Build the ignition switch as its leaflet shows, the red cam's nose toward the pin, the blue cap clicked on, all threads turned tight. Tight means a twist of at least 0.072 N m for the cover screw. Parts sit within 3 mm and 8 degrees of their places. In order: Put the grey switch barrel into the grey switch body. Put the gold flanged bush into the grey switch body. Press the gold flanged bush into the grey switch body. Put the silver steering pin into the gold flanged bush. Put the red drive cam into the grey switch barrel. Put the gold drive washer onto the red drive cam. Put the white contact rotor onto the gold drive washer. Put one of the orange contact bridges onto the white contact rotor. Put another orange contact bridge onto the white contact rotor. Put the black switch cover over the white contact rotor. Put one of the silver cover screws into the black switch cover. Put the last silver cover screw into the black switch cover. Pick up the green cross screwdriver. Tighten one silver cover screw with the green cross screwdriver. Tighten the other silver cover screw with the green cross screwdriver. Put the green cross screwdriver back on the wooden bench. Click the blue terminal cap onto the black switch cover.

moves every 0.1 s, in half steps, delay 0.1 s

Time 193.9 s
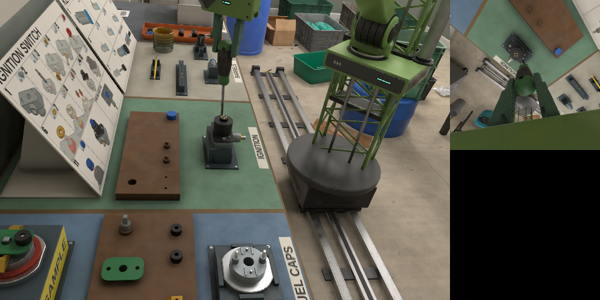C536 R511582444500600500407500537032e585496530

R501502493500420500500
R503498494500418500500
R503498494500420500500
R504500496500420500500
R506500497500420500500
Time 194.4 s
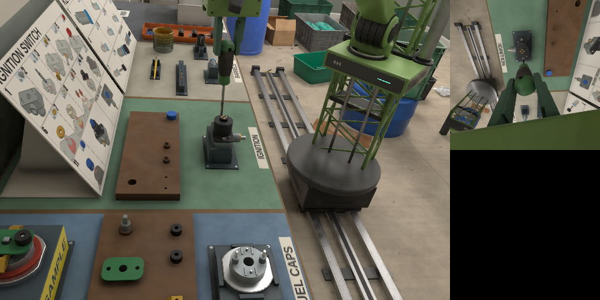C536 R512582442500600500407500463032e585496529

R506500497499420499500
R506498497499420499500
R507500498500420500500
R508500500500418500500
R507498501500418500500
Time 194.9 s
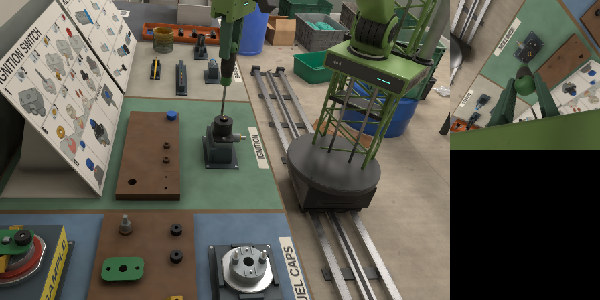C536 R514583442500600500458500409032e586496529

R504500501500420500500
R506500503500420500500
R506500503500420500500
R504500504500420500500
R504500504500420500500
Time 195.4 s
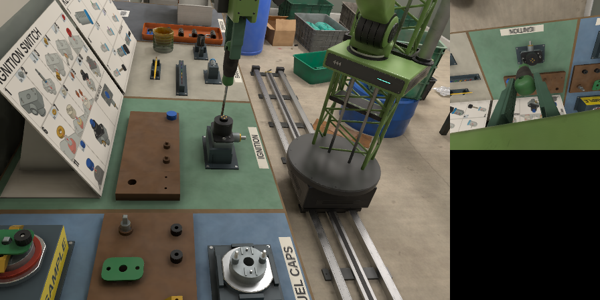C536 R515582442500600500533500406032e587495529

R503500506500420500500
R503498506500418500500
R502500507500418500500
R500500508500420500500
R499498507500420500500
